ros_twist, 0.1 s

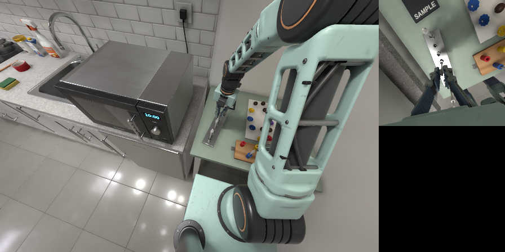R 452 123 135, 0 -1 -100, -26 -97 1, 12. Camera -14 155 722, 51 15 -85, 29 -96 0

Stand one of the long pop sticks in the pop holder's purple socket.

twist: {linear: {x: 0.000, y: 0.000, z: 0.029}, angular: {x: 0.00, y: 0.00, z: 0.00}}
gripper: {position: 0.008}
